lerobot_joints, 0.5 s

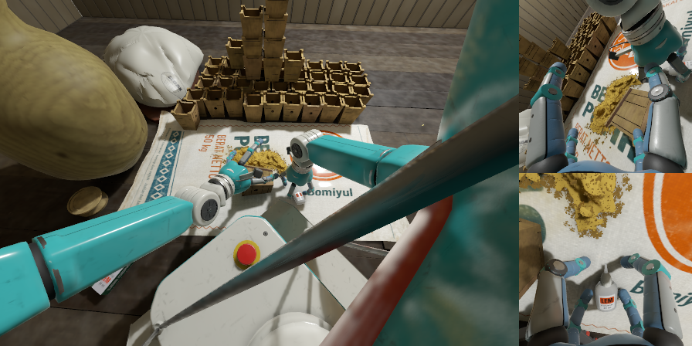R joints 10 0 12 75 5 -61 150, 261 -320 15, -6 3 -100, -94 -33 4, 59, tips 0 -36 123, 36 0 123, 0 36 123, -36 0 123. L joints 58 -7 -90 38 63 14 68, 359 -215 154, 24 -87 -44, -96 -27 0, 126, tips 0 73 123, 73 0 123, 0 -73 123, -73 0 123. Torso joints 7. Camera 135 -44 571, 39 -34 -86, -65 -76 0
{"right_j1.pos": 10.3, "right_j2.pos": 0.2, "right_j3.pos": 11.6, "right_j4.pos": 75.2, "right_j5.pos": 4.6, "right_j6.pos": -60.9, "right_j7.pos": 150.0, "right_grip.pos": 47, "right_thumb_x.pos": 0.0, "right_thumb_y.pos": -36.1, "right_thumb_z.pos": 123.1, "right_index_x.pos": 36.5, "right_index_y.pos": 0.0, "right_index_z.pos": 123.3, "right_middle_x.pos": 0.0, "right_middle_y.pos": 36.1, "right_middle_z.pos": 123.4, "right_ring_x.pos": -36.0, "right_ring_y.pos": 0.0, "right_ring_z.pos": 123.4, "left_j1.pos": 58.5, "left_j2.pos": -7.0, "left_j3.pos": -89.7, "left_j4.pos": 37.7, "left_j5.pos": 62.8, "left_j6.pos": 14.0, "left_j7.pos": 68.1, "left_grip.pos": 100, "left_thumb_x.pos": 0.0, "left_thumb_y.pos": 72.7, "left_thumb_z.pos": 123.2, "left_index_x.pos": 72.8, "left_index_y.pos": 0.0, "left_index_z.pos": 123.1, "left_middle_x.pos": 0.0, "left_middle_y.pos": -72.8, "left_middle_z.pos": 123.1, "left_ring_x.pos": -73.4, "left_ring_y.pos": 0.0, "left_ring_z.pos": 122.7, "t1.pos": 6.8}

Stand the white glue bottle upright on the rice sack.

{"right_j1.pos": 10.3, "right_j2.pos": 0.3, "right_j3.pos": 11.6, "right_j4.pos": 75.1, "right_j5.pos": 4.8, "right_j6.pos": -60.9, "right_j7.pos": 149.9, "right_grip.pos": 34, "right_thumb_x.pos": 0.0, "right_thumb_y.pos": -29.2, "right_thumb_z.pos": 122.1, "right_index_x.pos": 29.1, "right_index_y.pos": 0.0, "right_index_z.pos": 122.3, "right_middle_x.pos": 0.0, "right_middle_y.pos": 28.4, "right_middle_z.pos": 122.4, "right_ring_x.pos": -28.3, "right_ring_y.pos": 0.0, "right_ring_z.pos": 122.4, "left_j1.pos": 58.5, "left_j2.pos": -7.0, "left_j3.pos": -89.8, "left_j4.pos": 37.7, "left_j5.pos": 62.8, "left_j6.pos": 14.1, "left_j7.pos": 68.2, "left_grip.pos": 100, "left_thumb_x.pos": 0.0, "left_thumb_y.pos": 72.7, "left_thumb_z.pos": 123.1, "left_index_x.pos": 72.8, "left_index_y.pos": 0.0, "left_index_z.pos": 123.1, "left_middle_x.pos": 0.0, "left_middle_y.pos": -72.8, "left_middle_z.pos": 123.1, "left_ring_x.pos": -76.9, "left_ring_y.pos": 0.0, "left_ring_z.pos": 121.4, "t1.pos": 6.7}
